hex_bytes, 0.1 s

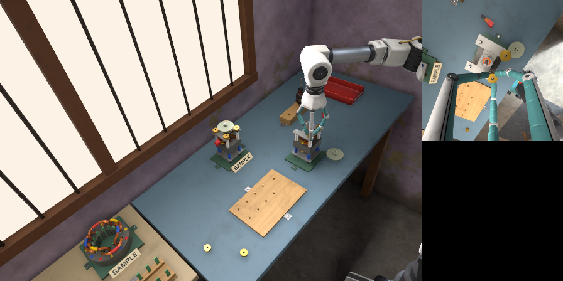R 259 834 865, 1 100 0, 67 -1 -75, 17, tips 0 -15 197, 13 4 198, -13 11 199. Base. Camera 1004, -10 68 73, 99 15 0

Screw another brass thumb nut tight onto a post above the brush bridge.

8018007F2800800800FC28007C18198837A28337FB89B840800800800
